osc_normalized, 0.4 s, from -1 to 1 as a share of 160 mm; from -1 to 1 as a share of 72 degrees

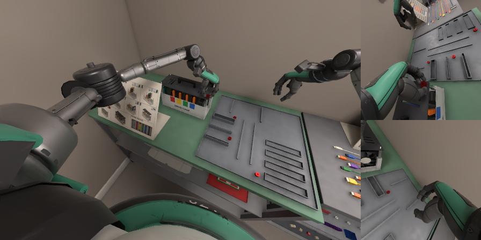R 610 -275 235, 0 -1 -100, 96 27 -1, 28, tips 15 25 124, 24 68 125, 7 68 125, -10 40 66, -21 39 60. L 595 29 185, 0 2 -100, -33 95 1, 14, tips 16 -31 124, 24 -60 126, 6 -59 125, -10 -41 58, -22 -40 53. Base. Head 17 49. Camera 86 21 570, 61 19 -77, 28 -96 -1

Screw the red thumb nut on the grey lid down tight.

[0.000, 0.000, 0.000, 0.000, 0.000, 0.000, 0.42, 0.000, 0.000, 0.000, 0.000, 0.000, 0.000, 0.000, 0.000, 0.000, 0.000, 0.000, 0.000, 0.000, 0.000, 0.000, 0.000, -0.002, 0.000, -0.005, -0.001, 0.521, 0.47, -0.001, 0.017, 0.000, -0.002, -0.049, -0.008, 0.000, -0.041, 0.001, 0.001, 0.003, 0.027, -0.003, 0.001, 0.018, 0.000, 0.000, 0.000, 0.000, 0.000]
